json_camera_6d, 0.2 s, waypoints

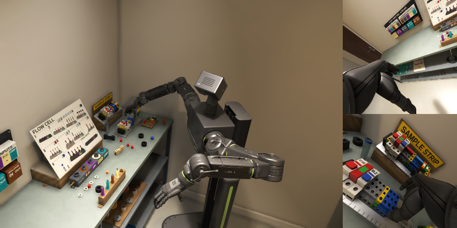R -311 19 2172, -10 87 48, -94 -24 26, 38, tips 12 4 104, 12 74 105, 6 36 62, -8 33 54, -18 33 47. L -10 336 1112, -8 87 50, 97 -4 22, 81, tips 13 10 103, 18 -89 104, 3 -90 105, -11 -90 102, -24 -88 86. Base. Camera 1193, 8 -87 -49
{"right": {"position": [-0.311, 0.019, 2.172], "rotation": [-0.340, 0.422, -0.840, -0.936, -0.242, 0.256], "gripper": 0.038, "thumb": [0.012, 0.004, 0.104], "index": [0.012, 0.074, 0.105], "middle": [0.006, 0.036, 0.062], "ring": [-0.008, 0.033, 0.054], "little": [-0.018, 0.033, 0.047]}, "left": {"position": [-0.010, 0.336, 1.112], "rotation": [-0.210, -0.500, 0.840, 0.974, -0.037, 0.222], "gripper": 0.081, "thumb": [0.013, 0.010, 0.103], "index": [0.018, -0.089, 0.104], "middle": [0.003, -0.090, 0.105], "ring": [-0.011, -0.090, 0.102], "little": [-0.024, -0.088, 0.086]}, "base": [0.000, 0.000, 0.000]}

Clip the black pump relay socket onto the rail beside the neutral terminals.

{"right": {"position": [-0.328, 0.003, 2.117], "rotation": [-0.342, 0.432, -0.834, -0.935, -0.241, 0.259], "gripper": 0.058, "thumb": [0.012, -0.011, 0.103], "index": [0.012, 0.089, 0.104], "middle": [0.006, 0.037, 0.061], "ring": [-0.008, 0.033, 0.056], "little": [-0.018, 0.033, 0.047]}, "left": {"position": [-0.009, 0.336, 1.112], "rotation": [-0.210, -0.501, 0.840, 0.974, -0.036, 0.223], "gripper": 0.081, "thumb": [0.013, 0.010, 0.103], "index": [0.018, -0.089, 0.104], "middle": [0.003, -0.090, 0.105], "ring": [-0.011, -0.090, 0.102], "little": [-0.024, -0.088, 0.086]}, "base": [0.000, 0.000, 0.000]}
